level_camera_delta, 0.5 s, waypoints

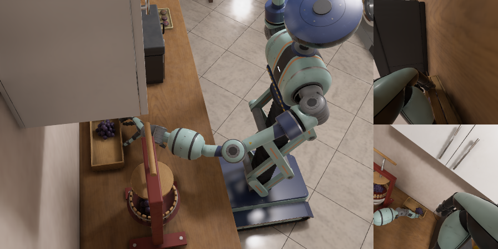R 243 716 1061, 0 100 0, -99 0 -17, 96, tips 15 -12 123, 21 106 124, 4 106 125, -13 107 122. L -223 1408 954, -83 55 -9, 11 0 -99, 96, tips 16 14 122, 21 -104 125, 4 -109 124, -13 -109 120. Camera 1450, 4 81 58, 100 -4 0

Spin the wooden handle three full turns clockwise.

R499500500 L526472495502496500500t499500500i501496498m500501500r500500500
